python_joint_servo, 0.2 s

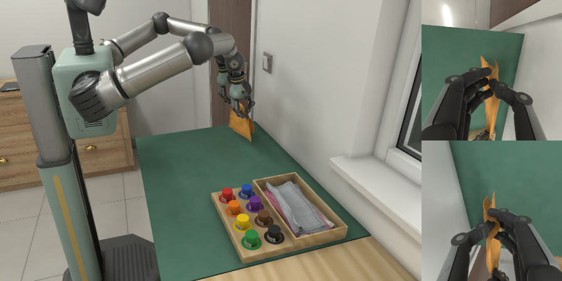R joints 113 4 -112 72 -72 16 -22, 648 -5 181, 22 0 -98, -98 0 -22, 0, tips 0 -3 142, 23 2 144, 0 14 148, -23 2 144. L joints 115 27 -115 85 -72 12 -33, 651 181 179, 22 0 -98, 98 -1 22, 0, tips 0 3 142, 23 -10 143, 0 -13 148, -23 -2 144. Torso joints 676. Base. Camera 176 -1209 721, 23 86 -46, 96 -27 -2
right.servo_j([1.970, 0.067, -1.953, 1.253, -1.264, 0.282, -0.379])
right.gripper.move(0.000)
right.move_thumb(0.000, -0.003, 0.142)
right.move_index(0.023, 0.002, 0.144)
right.move_middle(0.000, 0.014, 0.148)
right.move_ring(-0.023, 0.002, 0.144)
left.servo_j([2.012, 0.473, -2.009, 1.492, -1.249, 0.214, -0.567])
left.gripper.move(0.000)
left.move_thumb(0.000, 0.003, 0.142)
left.move_index(0.023, -0.010, 0.143)
left.move_middle(0.000, -0.013, 0.148)
left.move_ring(-0.023, -0.002, 0.144)
torso.move(0.676)
base.move(0.000, 0.000, 0.000)

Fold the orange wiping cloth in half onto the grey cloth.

right.servo_j([1.995, 0.147, -1.950, 1.317, -1.257, 0.250, -0.394])
right.gripper.move(0.001)
right.move_thumb(0.000, 0.007, 0.137)
right.move_middle(0.000, -0.001, 0.143)
right.move_ring(-0.023, 0.001, 0.143)
left.servo_j([2.019, 0.420, -1.982, 1.478, -1.253, 0.198, -0.524])
left.move_thumb(0.000, -0.007, 0.137)
left.move_middle(0.000, 0.001, 0.143)
left.move_ring(-0.023, 0.000, 0.143)
